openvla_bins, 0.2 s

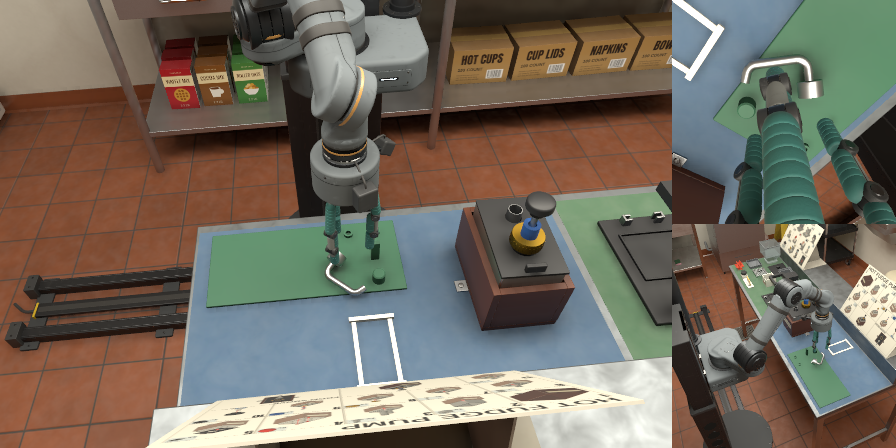R 19 30 875, 3 66 75, -100 -1 5, 62. Base. Camera 1571, -3 -66 -75

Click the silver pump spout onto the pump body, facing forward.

107 138 145 127 121 120 123 128 128 128
